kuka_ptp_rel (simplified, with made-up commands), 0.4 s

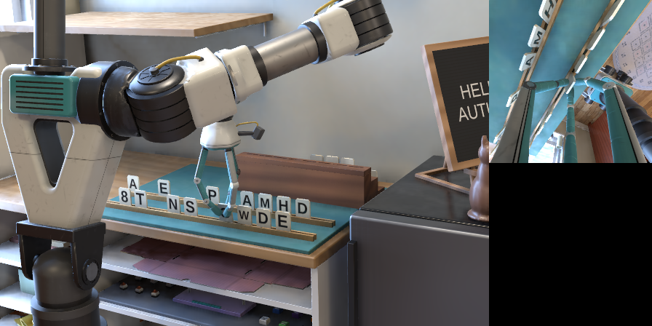R joints 121 42 -119 122 -83 69 78, 422 -102 47, 0 0 -100, -100 6 0, 7, tips 0 -10 200, 9 5 199, -9 5 199. Torso joints 231. Base. Camera -1032 -938 615, 85 46 -27, 46 -89 -5

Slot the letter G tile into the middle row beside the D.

PTP_REL {A1 0.38, A2 0.10, A3 0.30, A4 0.06, A5 0.50, A6 0.38, A7 -0.12}
GRIP(0.0)
SET_thumb({thumb_x 0.0, thumb_y -4.1, thumb_z 0.1})
SET_index({index_x -4.4, index_y -2.2, index_z 0.4})
SET_middle({middle_x 4.8, middle_y -2.7, middle_z 0.3})
